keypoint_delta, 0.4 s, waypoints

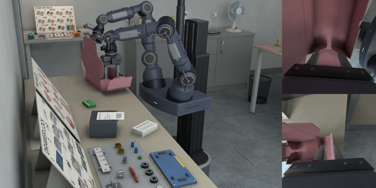R -317 503 2066, -30 86 -41, -48 23 85, 30. L -165 574 1804, 0 100 0, 86 0 51, 63. Base. Camera 659, 0 35 93, 100 -1 0

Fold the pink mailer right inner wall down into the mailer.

R460539547506479473507493469 L499508502504501501496500497 B500500500
